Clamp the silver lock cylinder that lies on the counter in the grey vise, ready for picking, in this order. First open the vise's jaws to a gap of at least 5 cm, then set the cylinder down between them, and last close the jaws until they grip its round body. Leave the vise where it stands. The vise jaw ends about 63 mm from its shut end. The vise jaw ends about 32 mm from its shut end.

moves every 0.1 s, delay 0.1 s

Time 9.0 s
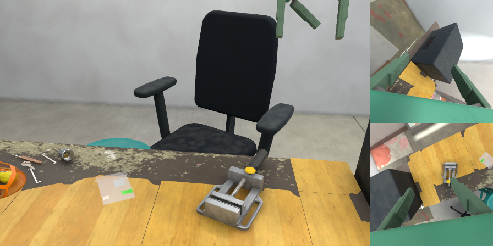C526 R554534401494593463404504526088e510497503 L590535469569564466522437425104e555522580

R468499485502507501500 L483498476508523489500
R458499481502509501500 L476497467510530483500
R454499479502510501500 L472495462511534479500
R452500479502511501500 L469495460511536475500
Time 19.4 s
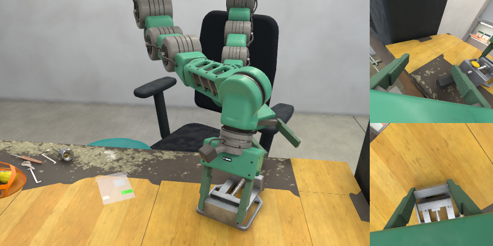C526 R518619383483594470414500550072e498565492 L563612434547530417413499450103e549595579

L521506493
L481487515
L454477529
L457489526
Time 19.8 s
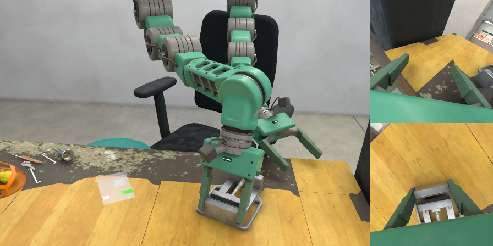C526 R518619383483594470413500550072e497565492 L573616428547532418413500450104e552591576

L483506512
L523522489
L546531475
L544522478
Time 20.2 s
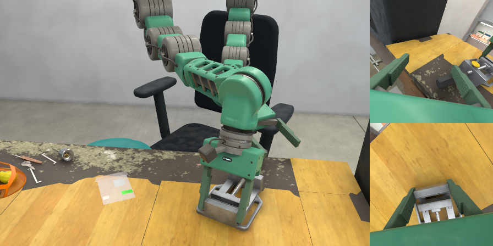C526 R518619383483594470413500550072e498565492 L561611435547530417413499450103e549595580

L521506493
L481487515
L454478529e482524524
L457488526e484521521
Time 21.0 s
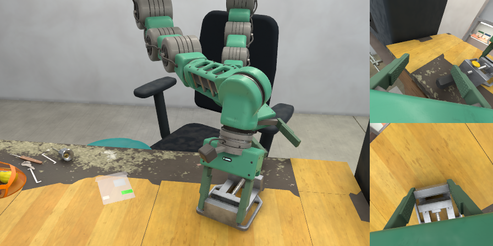C526 R518619383483594470413500550072e498565492 L563612434547530417413499450103e550595580

L521506493
L481487515
L454478529
L457488526
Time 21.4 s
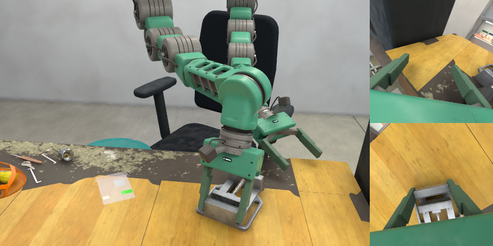C526 R518619383483594470413500550072e497565492 L572614430547532418413500450104e553592577

L483506511
R500508503 L524522488
L547531475
L545522478
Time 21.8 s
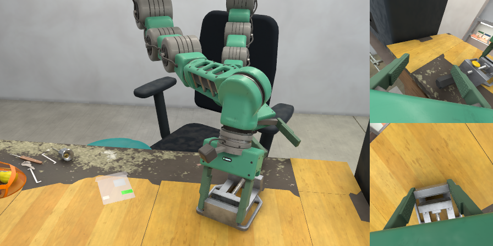C526 R518619383483594470413500550072e498565492 L563612435547530417413499450103e550595580

L521506493
L481487516
Re500501500 L454477529e483523522
L459482525
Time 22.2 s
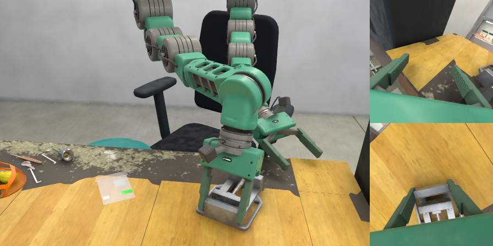C526 R518619383483594470413500550072e497565492 L572614430547532418413500450104e553592577

L482492511
L500497502
hold
hold
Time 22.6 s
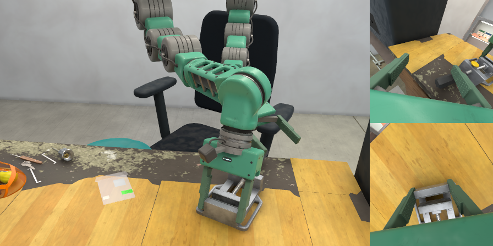C526 R518619383483594470414500550072e497565492 L561610437548532418413501450104e549597582

L498507502
L501515501
L523526488
L546531476
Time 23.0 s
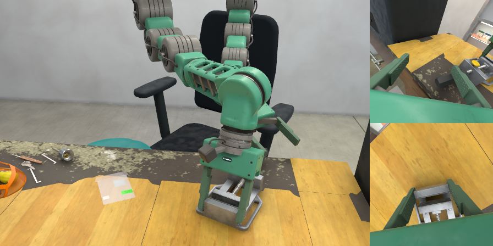C526 R518619383483594470414500550072e497565492 L562611436548530417413499450103e549597582

L544522479
L521506494
L480487516
L453478529
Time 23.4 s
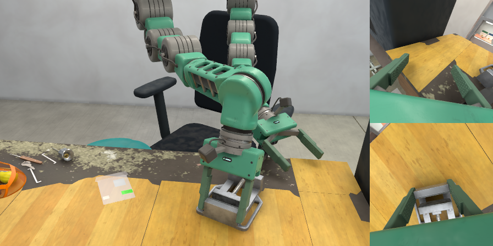C526 R518619383483594470413500550072e497565492 L574616430547532418413500450104e554592576

L457489526
L483507512
L523522489
L546531475
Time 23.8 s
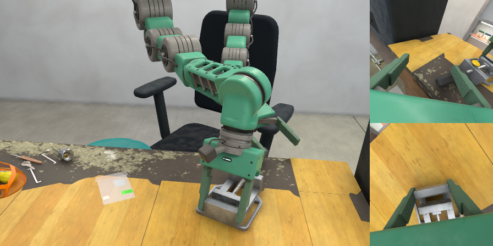C526 R518619383483594470413500550072e498565492 L562611436547530417413499450103e549597582

L544522479
L521506494
L481487516
L454478529
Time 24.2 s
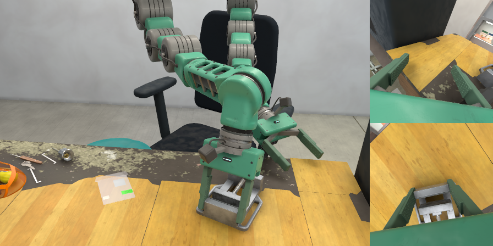C526 R518619383483594470413500550072e497565492 L574616430547532418413500450104e554592576

L457489526
L483507512
L523522489
L546531475
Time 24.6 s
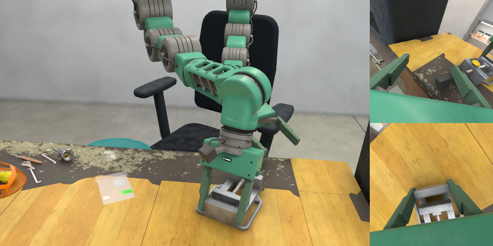C526 R518619383483594470413500550072e498565492 L562611437547530417413499450103e549597582

L544522478
L521506493
L481487516
L454478529
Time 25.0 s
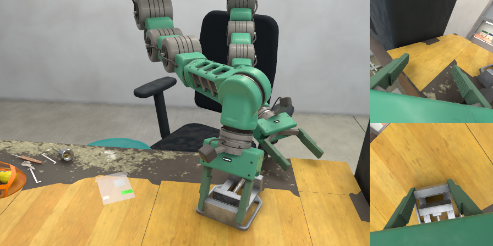C526 R518619383483594470413500550072e497565492 L574616430547532418413500450104e554592576

L457489526
L483507511
L523522489
L547531476
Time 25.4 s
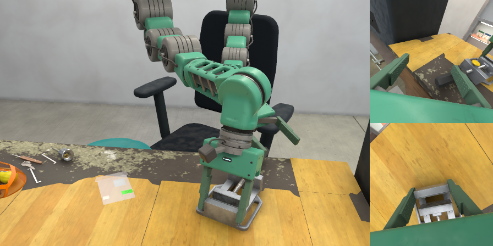C526 R518619383483594470414500550072e498565492 L561611437547531418413500450103e549597583

L544522478
L521507493
L481487515
L454478529
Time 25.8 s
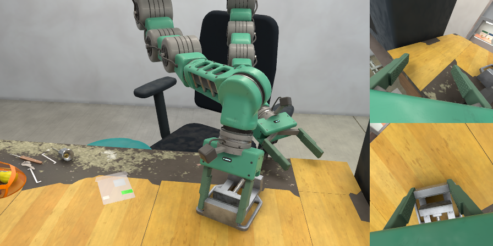C526 R518619383483594470413500550072e497565492 L574616430547532418413500450104e554592577

L457488526
L483507511
L523522489
L546531476
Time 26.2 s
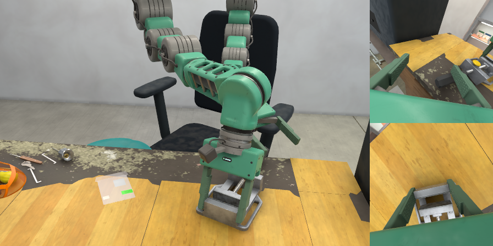C526 R518619383483594470413500550072e497565492 L562611437548530417413499450103e549597583

L544522479
L522507493
L481488515
L454478529
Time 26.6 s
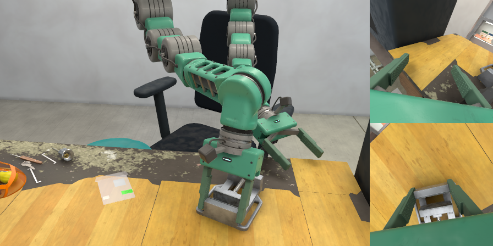C526 R518619383483594470413500550072e497565492 L575616430547531418413499450104e554592577

L456488526
L483506511
L523522488
L546531475
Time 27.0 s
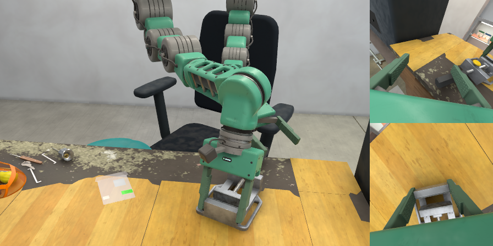C526 R518619383483594470413500550072e497565492 L562611438548530417413499450103e549597583

L544522479
L522506493
L481487515
L455477529
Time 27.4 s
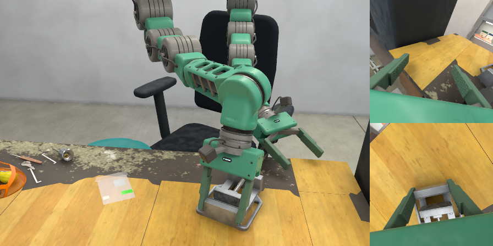C526 R518619383483594470413500550072e497565492 L575616431547532418413500450104e554592577

L459482525
L482492512
hold
hold
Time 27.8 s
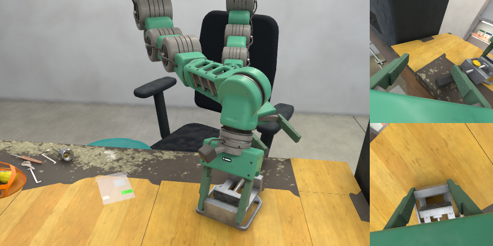C526 R518619383483594470414500550072e497565492 L562610439548532418413501450104e549597584

hold
L498508502
L501515501
L524525488
L547532476
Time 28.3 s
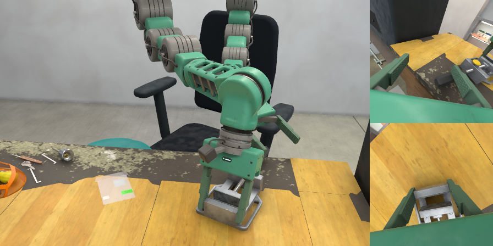C526 R518619383483594470414500550072e497565492 L562611439548531418413500450104e549597584

L544523479
L521506494
L481487516
L454478530
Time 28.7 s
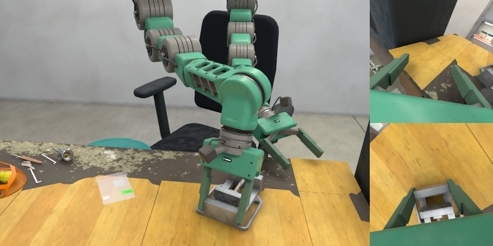C526 R518619383483594470413500550072e497565492 L575616431547531417413498450104e554592578

L457489526
L483507511
L523522489
L546531476
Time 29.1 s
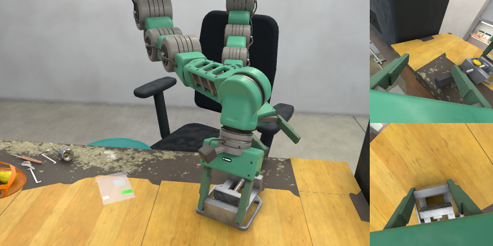C526 R518619383483594470413500550072e497565492 L562611439548531418414500450103e550597584

L544522479
L521507493
L481488515
L454478529
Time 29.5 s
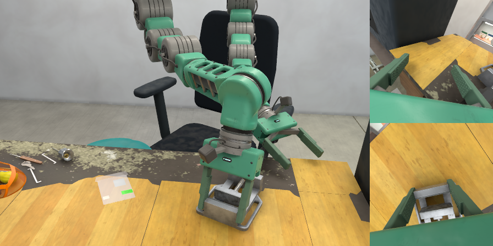C526 R518619383483594470413500550072e497565492 L575616431547531418413499450104e554593578

L457488526
L483506511
L523522489
L546531476
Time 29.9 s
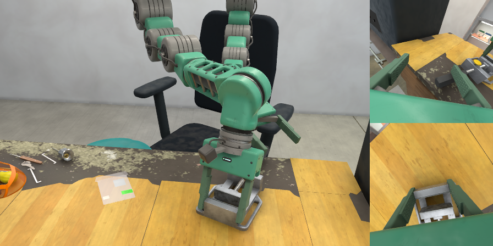C526 R518619383483594470413500550072e497565492 L562611439548531418413500450103e550597584

L544522479
L520506494
L480487516
L454478529
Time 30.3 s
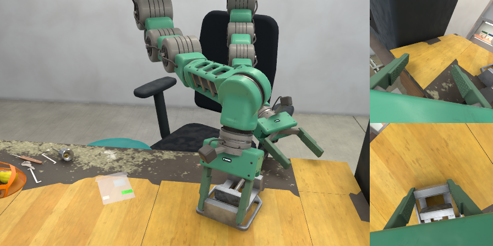C526 R518619383483594470413500550072e497565492 L575616432547532418413499450104e554593578

L457488526
L484507511
L523522489
L546531476
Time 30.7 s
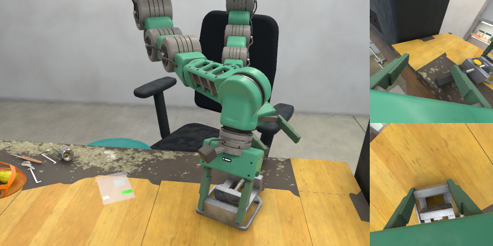C526 R518619383483594470413500550072e497565492 L562611439548531418413500450103e550597585

L543522479
L521507493
L481487515
L455478529
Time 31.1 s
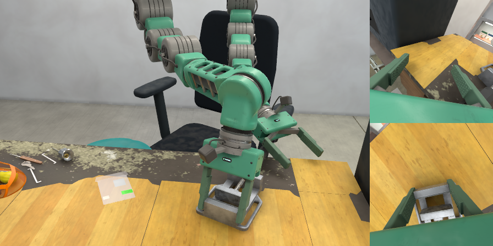C526 R518619383483594470413500550072e497565492 L575616432547532418413499450104e554593579

L457488526
L483507511
L522522489
L546531476
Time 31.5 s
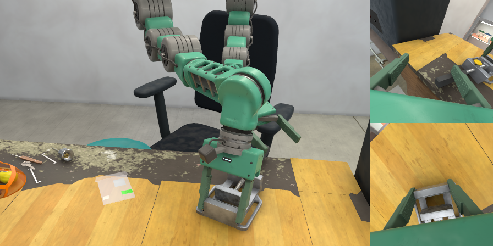C526 R518619383483594470413500550072e497565492 L562611440548531418413500450104e550597585

L544522478
L520506493
L481487515
L454478529
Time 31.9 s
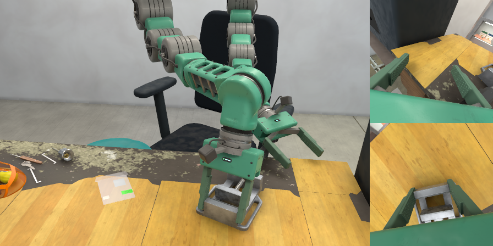C526 R518619383483594470413500550072e497565492 L576616432547532418413499450104e555593579

L458489526
L484506511
L523522489
L546531475
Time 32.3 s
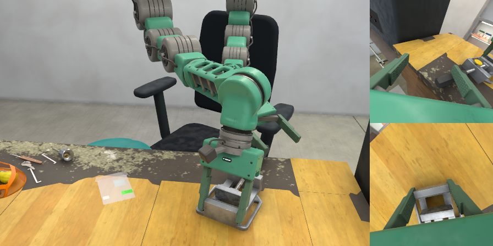C526 R518619383483594470413500550072e497565492 L563611440548531418414500450103e550597585

L543522478
L521507493
L481487515
L455477529
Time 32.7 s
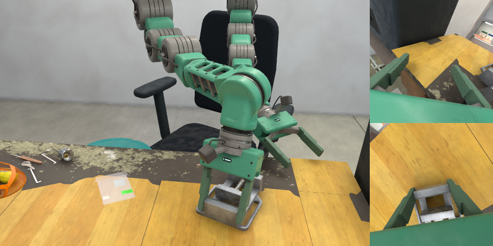C526 R518619383483594470413500550072e497566492 L576616433547532418413499450104e555593579

L458480525
hold
hold
L501498500
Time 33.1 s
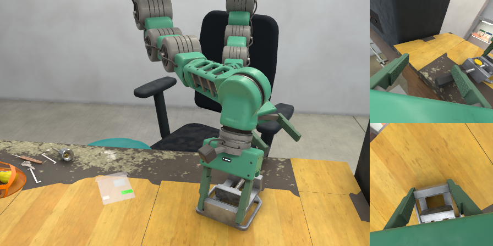C526 R518619383483594470413500550072e497565492 L563610441548532418413501450104e550597586

hold
L498504502
L497511503
L511520496
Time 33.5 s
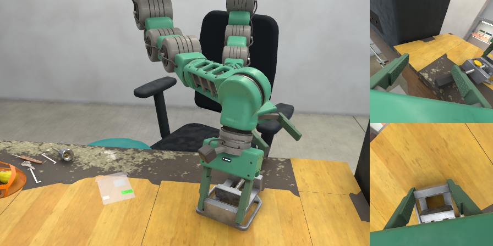C526 R518619383483594470413500550072e497565492 L563610441548531418413501450104e550597586

L537530481
L548529476
L535516485
L500496505503499498500
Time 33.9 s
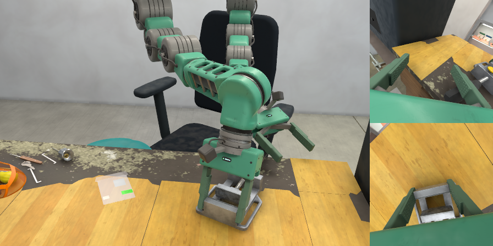C526 R518619383483594470414500550072e497565492 L573615434547530417413498450103e554594581

L464481525e486513518
L452481530e483517523
L467498521e489512516
L504516500e501502499
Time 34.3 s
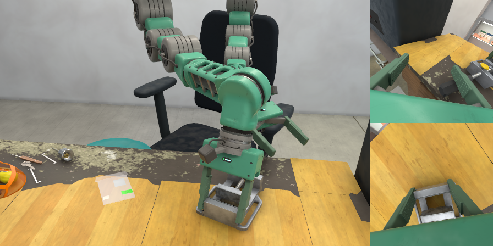C526 R518619383483594470413500550072e497565492 L567611438548531418414500450104e551597585

L537529480
L548529476
L536516484
L501496504
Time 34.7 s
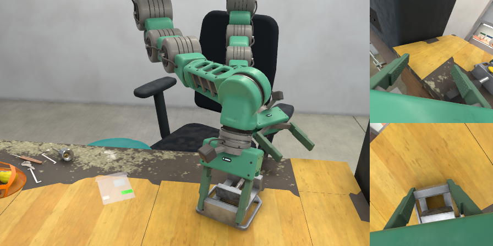C526 R518619383483594470413500550072e497566492 L573615435548530417414498449103e554595581

L464481524
L452482530
L467498520
L505516500
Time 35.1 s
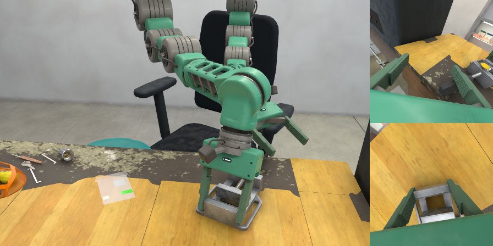C526 R518619383483594470413500550072e497565492 L565611440548532418414500450104e551597585

L537529480
L548529475
L535515484
L501496505
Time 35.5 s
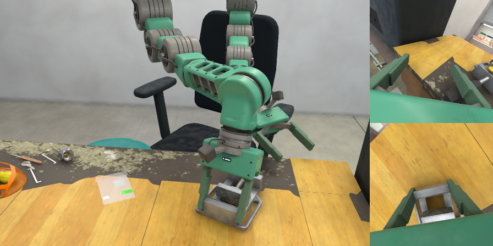C526 R518619383483594470413500550072e497566492 L573615435548530417414498449103e554595581

L464481525
L452482529
L467497520
L504515500
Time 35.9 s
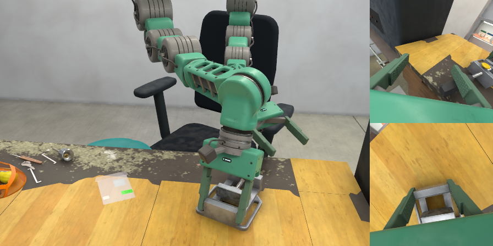C526 R518619383483594470413500550072e497565492 L565611441548532418414500450104e551597586

L537529480
L548529476
L536516484
L501496504
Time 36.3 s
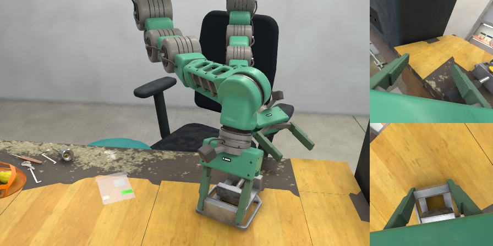C526 R518619383483594470413500550072e497566492 L573615435548530417414498449103e554595582

L464481524
L452482530
L467497520
L504515500
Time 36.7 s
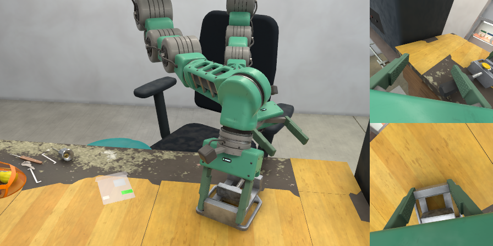C526 R518619383483594470413500550072e497565492 L568612439548532418414500450104e551597586

L537529480
L548529475
L536516484
L501496504
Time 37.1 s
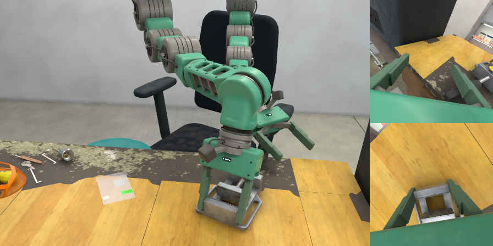C526 R518619383483594470413500550072e497566492 L574615436548530417414498449103e554595582

L465481524
L452482529
L467497520
L504515500
